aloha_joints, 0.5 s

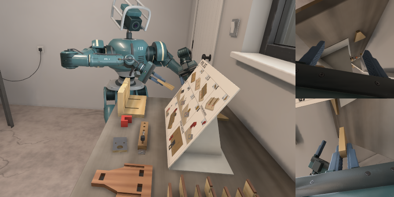R joints 93 28 -91 114 60 -33 -57, 453 107 953, 37 80 -47, -11 -46 -88, 11. L joints 35 44 -10 134 42 -105 168, 466 279 942, 72 0 -69, 52 66 54, 88. Torso joints 262. Base. Camera 1361 -238 1240, -89 26 -37, 27 96 5
[0.608, 0.772, -0.171, 2.339, 0.728, -1.836, 2.928, 0.80, 1.623, 0.491, -1.583, 1.982, 1.040, -0.583, -0.996, 0.10, 0.262, 0.000, 0.000, 0.000]

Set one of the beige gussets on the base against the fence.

[0.573, 0.825, -0.113, 2.315, 0.780, -1.828, 2.879, 0.80, 1.732, 0.430, -1.485, 2.010, 1.010, -0.922, -0.679, 0.00, 0.263, 0.000, 0.000, 0.000]
